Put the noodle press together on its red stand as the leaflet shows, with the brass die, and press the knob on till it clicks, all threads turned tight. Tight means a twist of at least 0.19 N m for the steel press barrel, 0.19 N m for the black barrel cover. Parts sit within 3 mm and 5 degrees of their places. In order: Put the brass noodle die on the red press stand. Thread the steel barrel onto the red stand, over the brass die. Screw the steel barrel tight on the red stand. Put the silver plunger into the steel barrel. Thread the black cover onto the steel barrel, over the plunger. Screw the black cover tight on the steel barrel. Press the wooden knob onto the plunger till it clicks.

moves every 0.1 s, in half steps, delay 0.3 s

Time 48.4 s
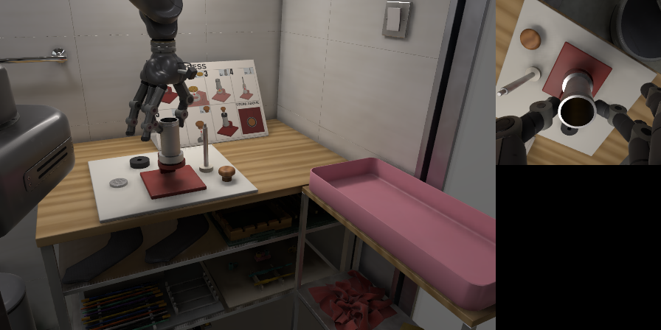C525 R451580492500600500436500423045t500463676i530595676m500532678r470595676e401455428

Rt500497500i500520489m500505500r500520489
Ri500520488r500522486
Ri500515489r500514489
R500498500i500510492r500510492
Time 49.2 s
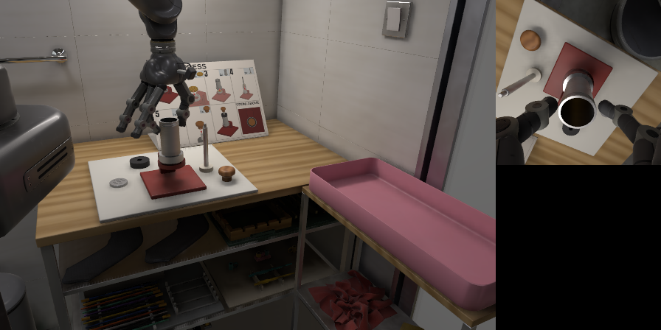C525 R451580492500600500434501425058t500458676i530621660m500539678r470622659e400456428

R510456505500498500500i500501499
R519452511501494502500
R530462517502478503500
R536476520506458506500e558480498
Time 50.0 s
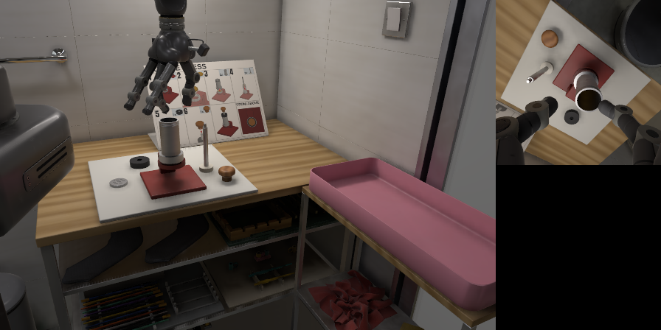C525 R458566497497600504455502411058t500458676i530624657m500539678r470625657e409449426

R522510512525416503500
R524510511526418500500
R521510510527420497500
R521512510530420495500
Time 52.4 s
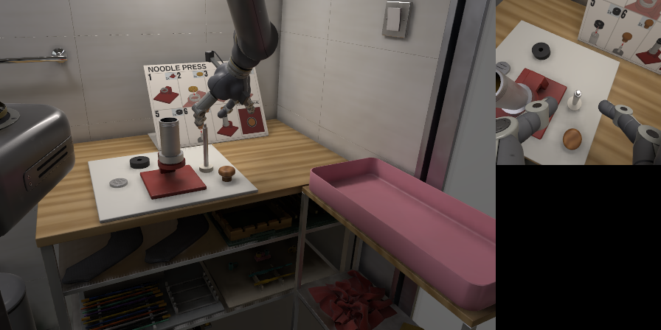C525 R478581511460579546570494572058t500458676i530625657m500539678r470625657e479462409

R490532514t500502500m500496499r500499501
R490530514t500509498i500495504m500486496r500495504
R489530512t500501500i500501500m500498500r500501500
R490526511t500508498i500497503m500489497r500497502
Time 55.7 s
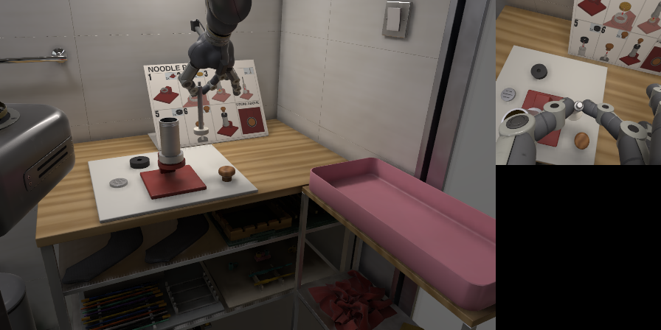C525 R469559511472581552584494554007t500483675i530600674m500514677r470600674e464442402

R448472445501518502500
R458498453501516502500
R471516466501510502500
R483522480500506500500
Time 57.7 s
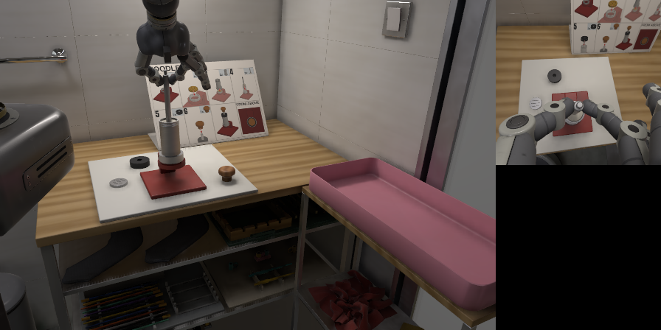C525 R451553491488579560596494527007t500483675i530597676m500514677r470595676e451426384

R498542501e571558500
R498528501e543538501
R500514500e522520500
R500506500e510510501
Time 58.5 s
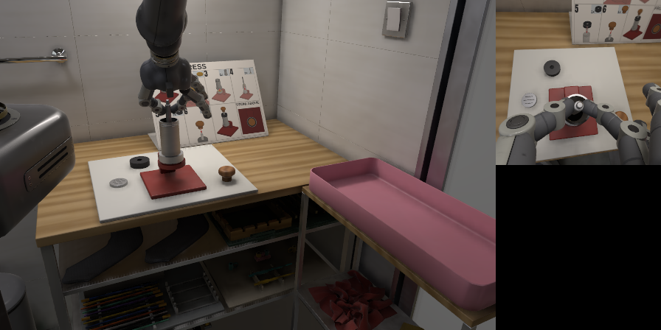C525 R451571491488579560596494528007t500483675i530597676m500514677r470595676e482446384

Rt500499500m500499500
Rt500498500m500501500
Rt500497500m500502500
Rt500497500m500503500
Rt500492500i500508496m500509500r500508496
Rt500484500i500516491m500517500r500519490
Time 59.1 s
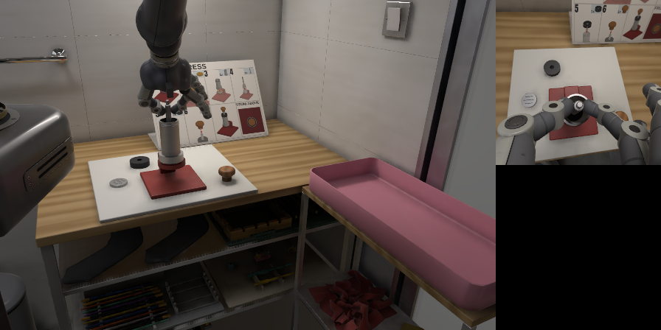C525 R452571491488579560596494527012t500480675i530597676m500516678r470595676e482446384

Rt500477500i500520487m500523500r500520488
Rt500480500i500515489m500521500r500518488
Rt500486500i500510492m500513500r500512491
Ri500509492r500508493
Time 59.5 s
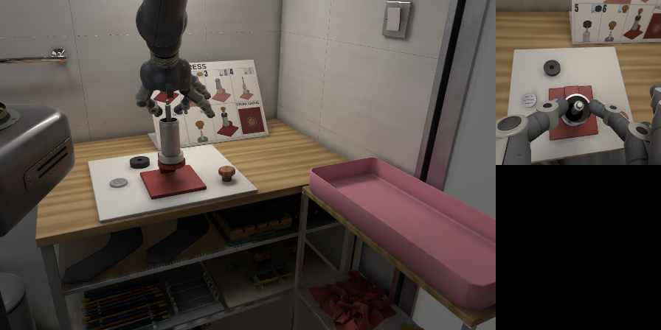C525 R451571491488579560596494527034t500470675i530609670m500528678r470608670e482446384

Ri500508493r500504496
Ri500505496
Ri500504496
R500496500i500502498r500501499
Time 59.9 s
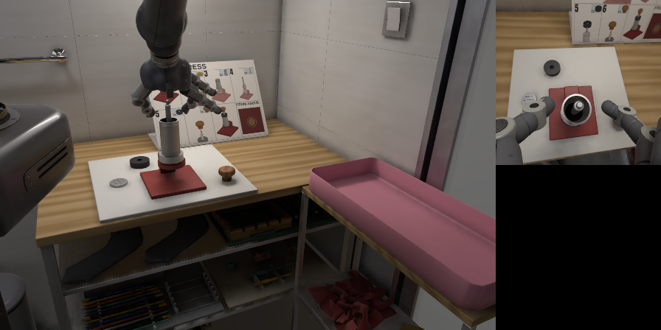C525 R451571491488579560596494527067t500454675i530621660m500544678r470623658e482446384

R500490500i500501499
R498482501
R498472501501498497500
R493474504498492494500
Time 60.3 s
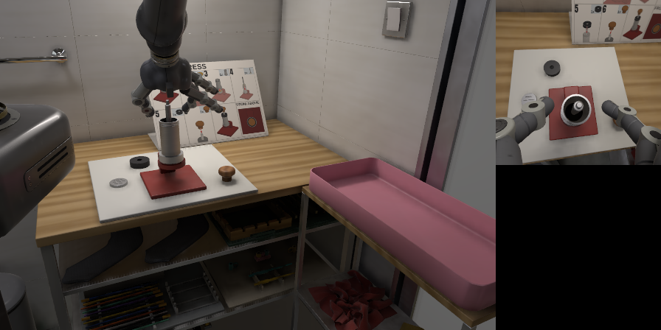C525 R452570491488579560596494527068t500453675i530625657m500544678r470624657e481444384

R488484510497484488500
R483488518496480483500
R483492518496478483500e409470539
R482498521497474481500e428486536
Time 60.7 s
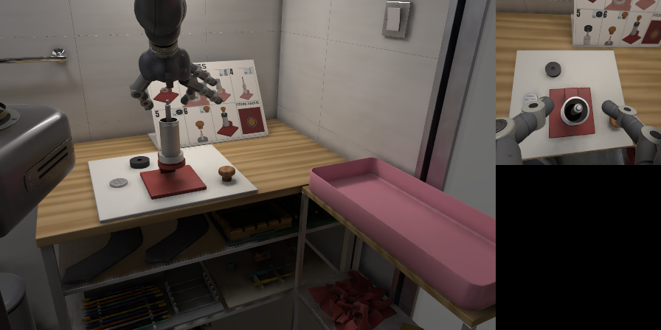C525 R451565492488580559594491532068t500453675i530625657m500544678r470624657e472438386

R481508522495468477500e439496542
R476514525494466475500e444502543
R474516526493464474500e452508540
R471522528493456471500e449516547
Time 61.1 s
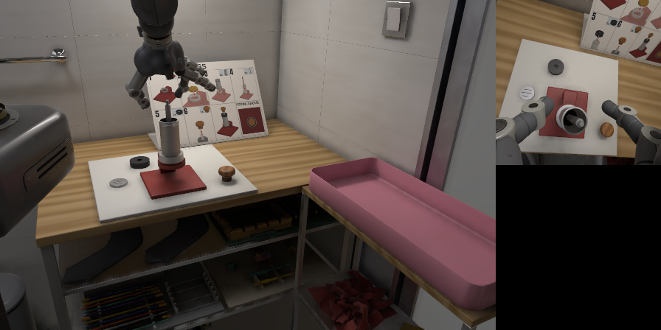C525 R446565497488584553582478553068t500453675i530625657m500544678r470624657e450431397

R468530535491444468500e441522557
R462536541489436464500e440532562
R455546545487424461500e446544568
R454554546486414459500
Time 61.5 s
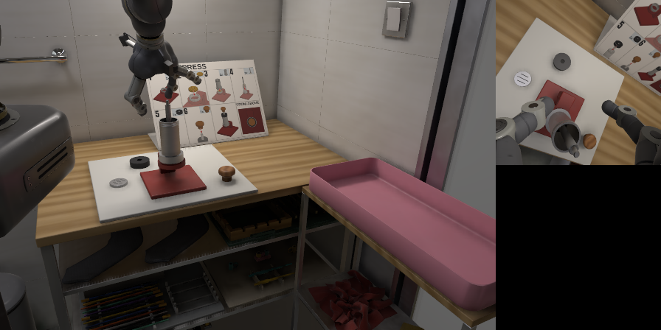C525 R441569503490588546558468575068t500453675i530625657m500544678r470624657e442433404

R455560548485410462500
R456564547484408468500
R462568541484406472500
R468572535482406476500
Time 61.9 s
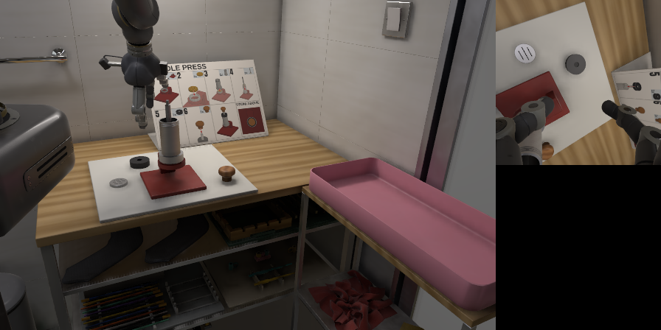C525 R430582514494596528483471594068t500453675i530625657m500545678r470624657e429447423

R474576531481408481500
R478576526481414486500
R486566516486428493500
R493552507491446496500
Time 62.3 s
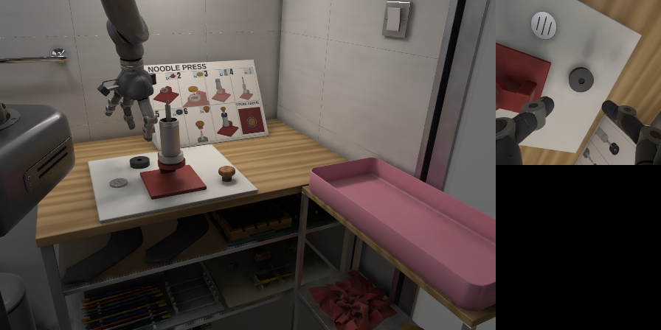C525 R422598522498599510420492559068t500453675i530625657m500545678r470624657e428468438

R498534504495468496500
R497518502497486499500
R498508501
hold
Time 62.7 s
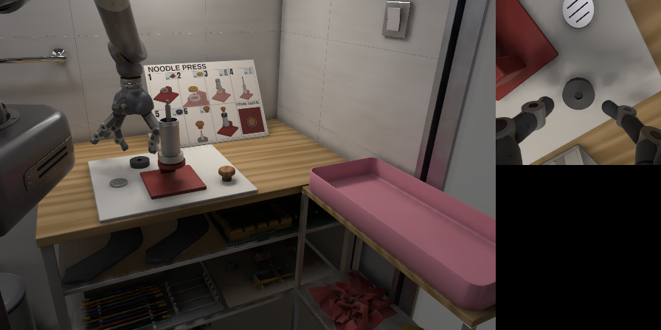C525 R420610524500600500402500520068t500453675i530625657m500545678r470624657e427484444

hold
hold
R500508500
R500516500
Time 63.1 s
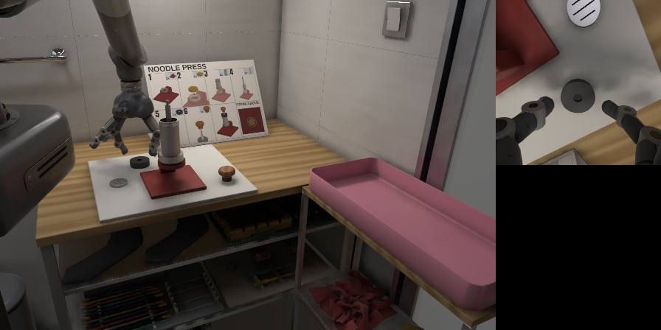C525 R420611524500600500402500518068t500453675i530625657m500545678r470624657e428485444

R500528500
R501534502502500499500
R501528502
R500516500
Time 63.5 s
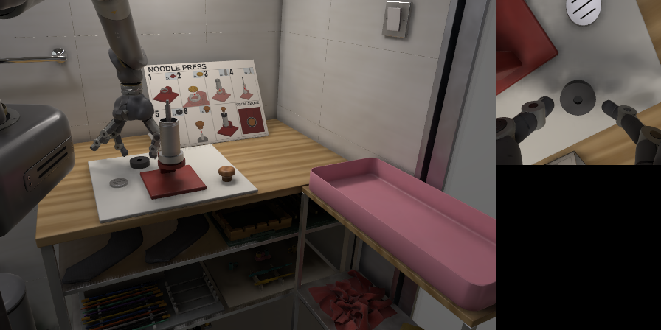C525 R420614524500600500402500519068t500453675i530625657m500545678r470624657e428487444

R500506500
hold
hold
Rt500504500m500496500
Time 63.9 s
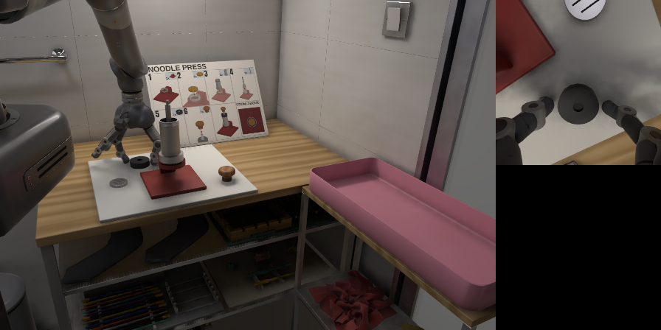C525 R420619525500600500402500519068t500453675i530625657m500545678r470624657e427491446

Rt500505500m500495500
hold
Rt500505500m500495500
Rt500504500m500495500
Rt500505500m500495500
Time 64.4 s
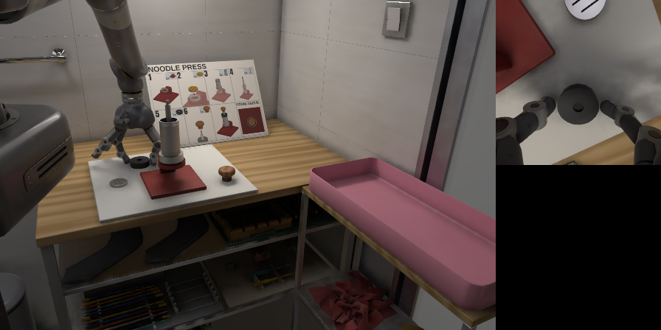C525 R420619525500600500402500519062t500456675i530625657m500541678r470624657e427491446

Rt500500501m500499500
Rt500507499i500497503m500489498r500498502
Rt500514497i500493506m500478494r500495504
Rt500520495i500493506m500470491r500493506
Ri500492506m500472491r500492506
R500494500t500521495i500492506m500471491r500492506
R501486497500498500500i500492506r500492506
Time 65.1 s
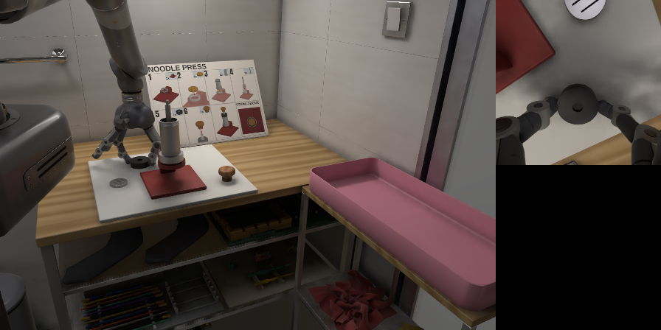C525 R420619525500600501402500519053t500460676i530622659m500536678r470623658e427491446

R504468495500492500500i500492505r500492505
R511446491500484500500i500492505r500492505
R519422481500474500500i500492505r500492505
R528406473498466501500i500492504r500492504
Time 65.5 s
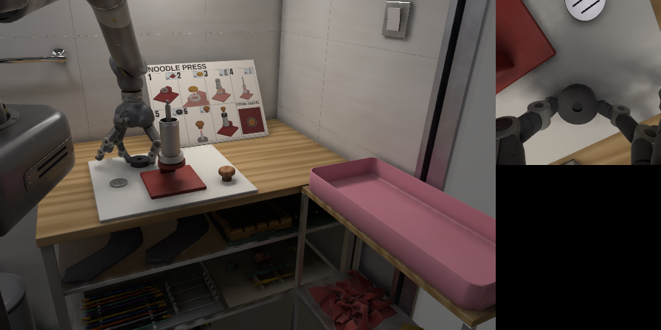C525 R420618524501600500402500518051t500461676i530612667m500535677r470613666e427489445

R533396467498462501500i500494503r500492504
R537394462498460501500i500496502r500493504
R538394459498458501500i500495502
R541396457499458498500r500496502
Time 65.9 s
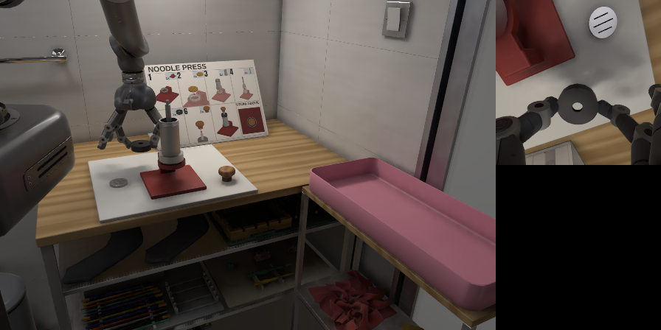C525 R424602520500600501400500499051t500461676i530602673m500535677r470603672e432475440

R543398456499458498500
R545400455497458499500
R548406453497458499500
R548416453498462501500
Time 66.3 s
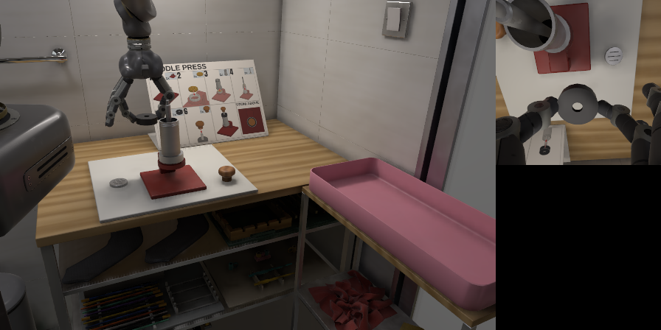C525 R434575510500600502407501463051t500461676i530595676m500535677r470596676e441451424

R545436455498466501500
R541458460497468499500
R532488468497474499500
R525512477498480501500
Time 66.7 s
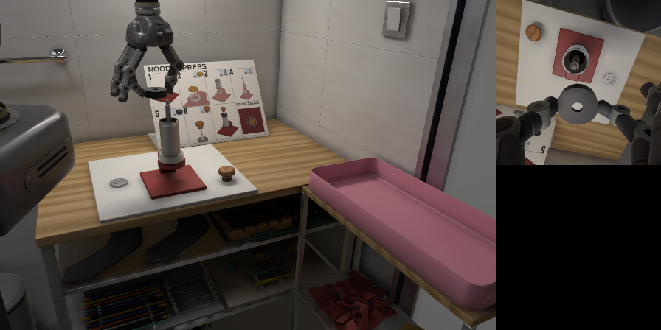C525 R443558501500600502421501439051t500461676i530595676m500535677r470595676e445441413

R515526486498486501500
R507528493499492498500
R502520499
R498510501500500500500
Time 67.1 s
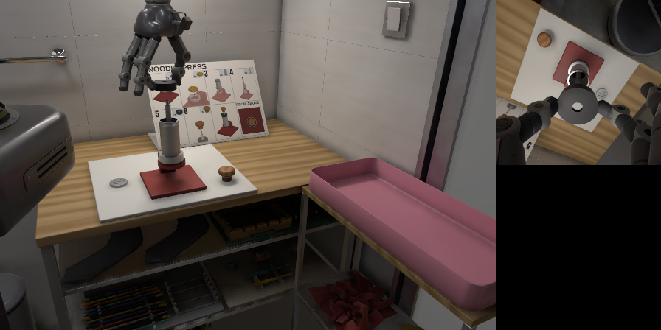C525 R450554493500600501435501424051t500461676i530595676m500535677r470595676e449437406

hold
hold
hold
R500504500502500499500
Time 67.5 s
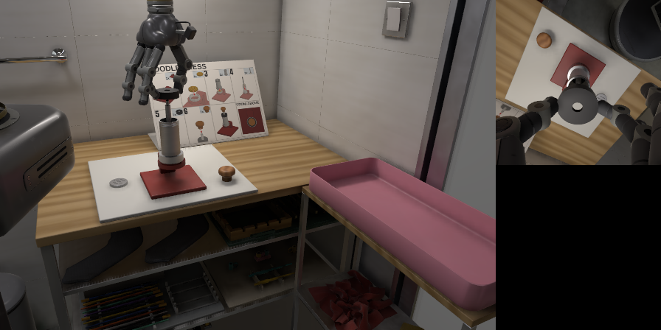C525 R451558493500600501438501422051t500461676i530595676m500535677r470595676e450439407

R500512500
R499520498503500498500
R499526498503500498500
R499528498
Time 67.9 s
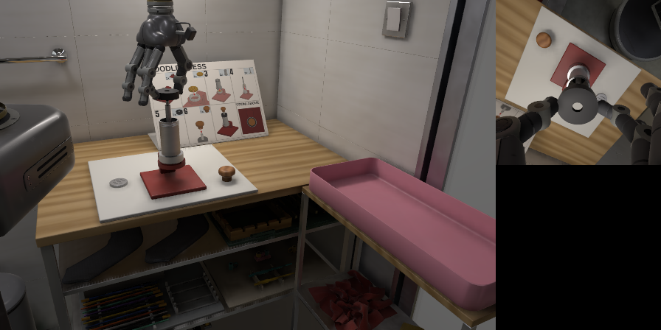C525 R451559493501600501438501422051t500461676i530595676m500535677r470595676e450439407

R500530500502500499500
R500532500
R500534500
R499532498
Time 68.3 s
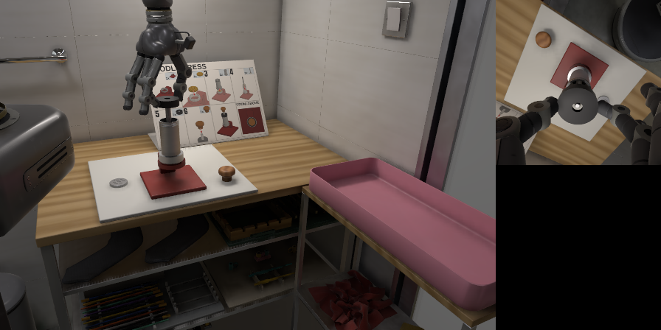C525 R451564492502600503438503422051t500461676i530595676m500535677r470595676e450440409

R500526500
R500514500
R500506500500506500500
R500502500500534500500
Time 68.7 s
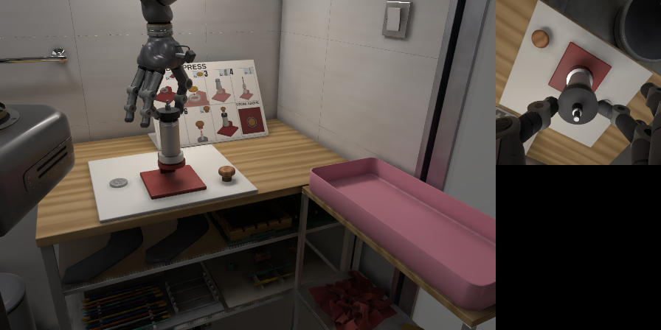C525 R451572492502600503438504422051t500461676i530595676m500535677r470595676e451443412

R500502500500566500500
R498502501500590500500
R498502501500602500500
R498502501500606500500
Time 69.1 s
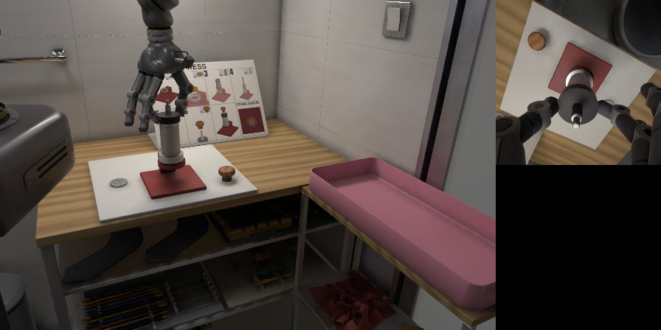C525 R451574492502600503429504429051t500461676i530595676m500535677r470595676e450443413

R500502500500608500500
R501502502500610500500
R501502502500612500500
R500502500500612500500
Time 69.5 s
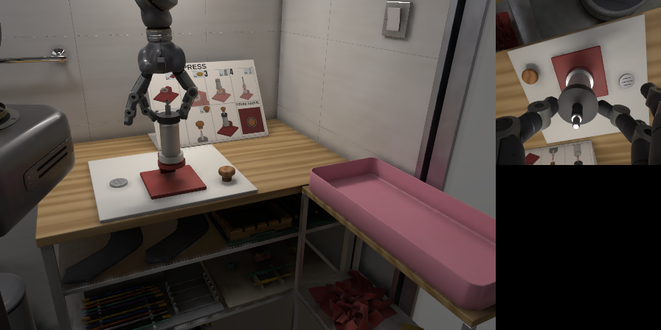C525 R451574493504600501400504497051t500461676i530595676m500535677r470595676e443443416

R500502500500614500500
R500502500500614500500
R500502500500612500500
R500502500500612500500
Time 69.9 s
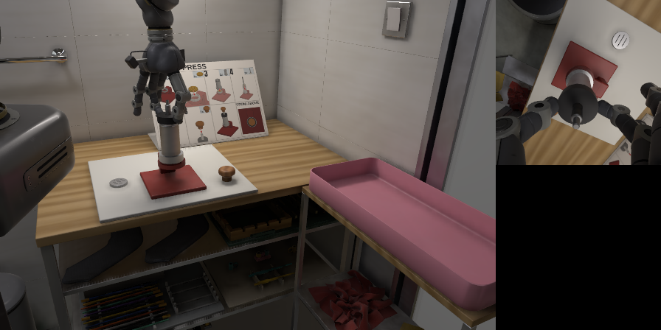C525 R451574493503600498433504574051t500461676i530595676m500535677r470595676e435443418

R502502499500614500500
R502502499502612499500
R500502500502612499500
R499502498500612500500
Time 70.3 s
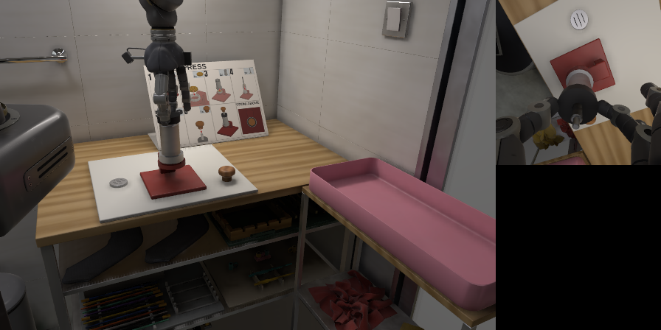C525 R451574493500600496516504599051t500461676i530595676m500535677r470595676e429444421

R499502498500612500500
R499502498502612499500
R499502498502612499500e454508506
R499502498502612499500
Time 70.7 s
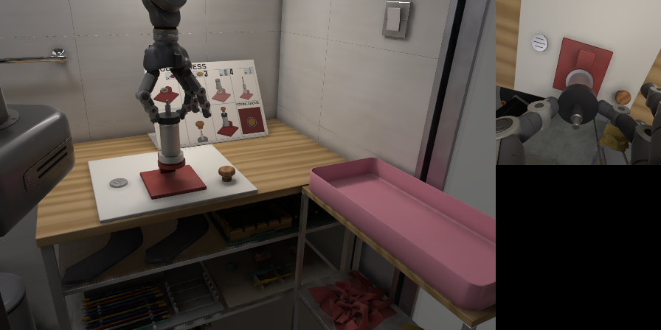C525 R451574493497600497586504551051t500461676i530595676m500535677r470595676e422446423

R499502498500612500500
R499502498500614500500
R498502501499614498500
R497502499499612498500
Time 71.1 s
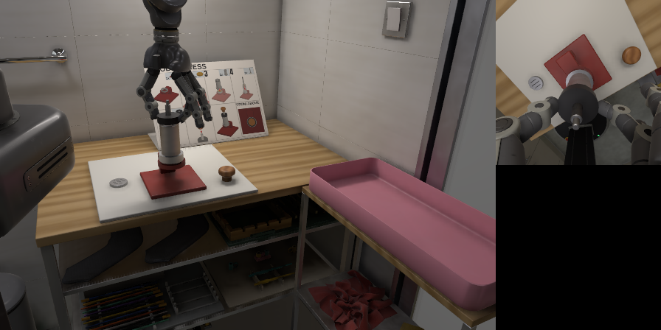C525 R451574492496600501594504466051t500461676i530595676m500535677r470595676e412447424

R497502499501612497500
R498502501500612500500
R498502501500612500500
R498502501499600498500
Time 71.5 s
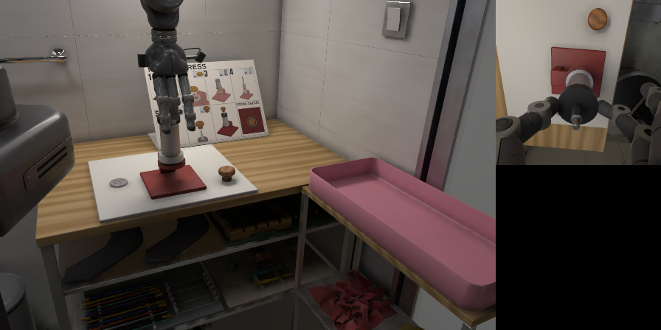C525 R451574492499600503523504403051t500461676i530595676m500535677r470595676e398453426

R498502501499584498500
R500502500500552500500
R500502500500518500500
hold
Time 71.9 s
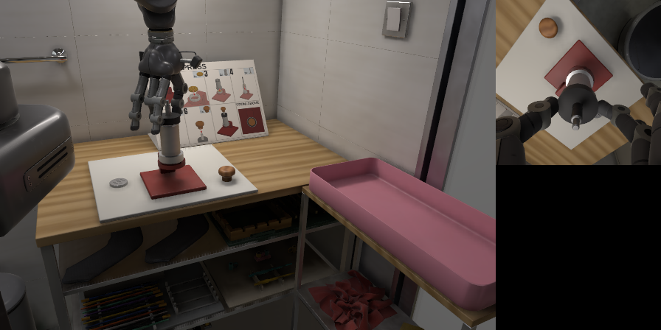C525 R451574492501600504452504413051t500461676i530595676m500535677r470595676e389459427

hold
Rt500512497m500482496
Rt500502500m500497500
Rt500499500m500501500
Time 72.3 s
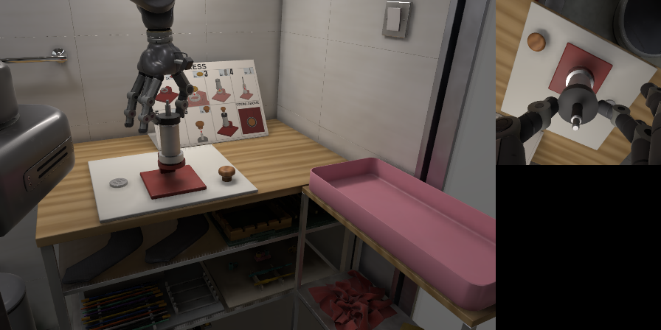C525 R451574492503600503433504426052t500461676i530595676m500536678r470595676e385462428

Rt500498500m500502500
Rt500497500m500503500
Rt500494500i500505497m500506500r500505498
Rt500494500i500516491r500517491
Rt500496500i500520488r500520489
Ri500517489r500519488
Ri500512492r500514490
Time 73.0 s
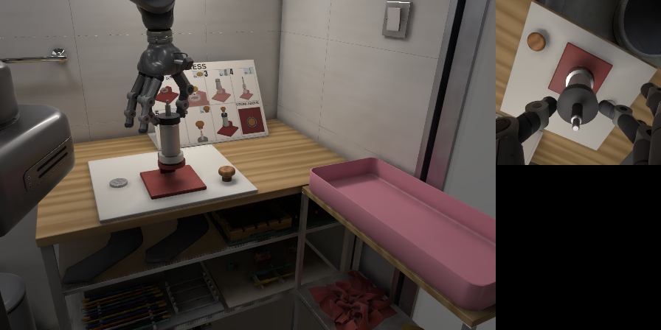C525 R451575492502600503433504426062t500456676i530598675m500541678r470598675e386462428

R500498500498488501500i500508494r500509493
R503498501495456503500i500507495r500505495
R504498500494424502500i500505496
R503498501497402502500r500502498
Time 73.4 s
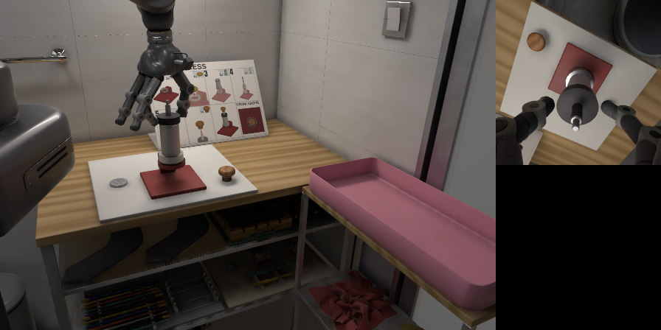C525 R451575492502600503434504425066t500454676i530619662m500543678r470621661e386462428

R498498501498392501500
R500498500500388500500i500501499
R500500500500388500500
R502500499500388500500
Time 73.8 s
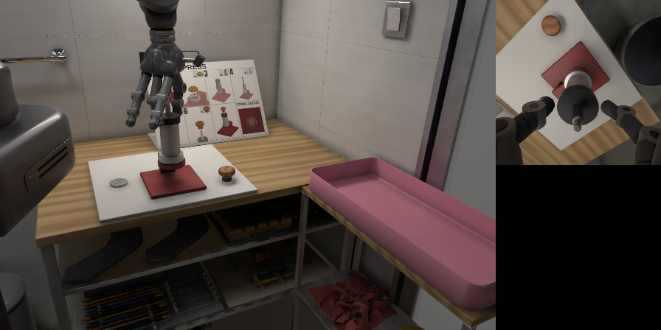C525 R451574492500600500479500402066t500454676i530624658m500543678r470624657e393457428

R500498500500388500500
R500498500498388501500
R500500500498388501500
R501500502500388500500
